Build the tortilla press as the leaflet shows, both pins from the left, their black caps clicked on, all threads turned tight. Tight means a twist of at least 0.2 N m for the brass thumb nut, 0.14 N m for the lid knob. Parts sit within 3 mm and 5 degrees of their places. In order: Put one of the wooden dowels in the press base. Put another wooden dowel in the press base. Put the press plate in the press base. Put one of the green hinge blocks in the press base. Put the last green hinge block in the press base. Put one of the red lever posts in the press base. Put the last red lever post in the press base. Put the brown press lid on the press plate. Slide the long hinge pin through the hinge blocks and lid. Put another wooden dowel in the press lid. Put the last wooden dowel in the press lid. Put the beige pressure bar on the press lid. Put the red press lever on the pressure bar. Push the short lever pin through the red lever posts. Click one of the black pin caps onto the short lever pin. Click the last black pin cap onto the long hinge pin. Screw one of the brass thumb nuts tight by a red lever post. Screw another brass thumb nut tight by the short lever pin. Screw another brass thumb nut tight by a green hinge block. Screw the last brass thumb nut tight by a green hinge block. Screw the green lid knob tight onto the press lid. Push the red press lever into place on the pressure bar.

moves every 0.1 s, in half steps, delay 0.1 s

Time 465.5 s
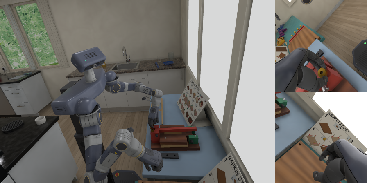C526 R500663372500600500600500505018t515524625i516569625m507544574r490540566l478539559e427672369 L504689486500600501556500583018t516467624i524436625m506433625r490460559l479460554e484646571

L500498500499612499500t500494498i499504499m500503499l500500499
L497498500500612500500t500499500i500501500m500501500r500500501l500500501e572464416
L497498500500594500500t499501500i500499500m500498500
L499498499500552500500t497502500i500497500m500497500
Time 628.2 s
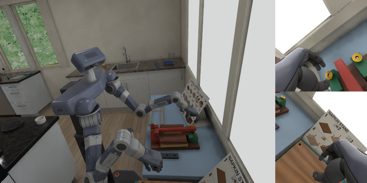C526 R500663372500600500600500505018t515524625i516569625m507544574r490540566l478539559e427672369 L578691485500600500400500508032t515477624i524430626m506430625r490460566l479461559e483671509

L497502503
hold
hold
L500510503
L500524503499500499500
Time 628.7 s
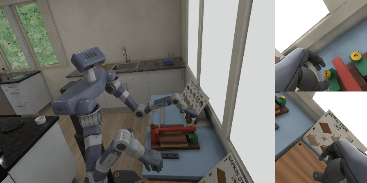C526 R500663372500600500600500505018t515524625i516569625m507544574r490540566l478539559e427672369 L577693485500600500400500507032t515477624i524430626m506430625r490460566l479461559e483672509

L497530503
L497526503
L497516503
L499504501
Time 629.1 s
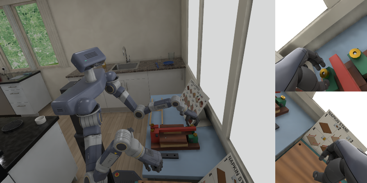C526 R500663372500600500600500505018t515524625i516569625m507544574r490540566l478539559e427672369 L578699485500600500400500507032t515477624i524430626m506430625r490460566l479461559e481673510

hold
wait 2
Lt500496500i500504500m501503500
Lt500493499i499504499m500503499
Lt500497500i500503500m500502500
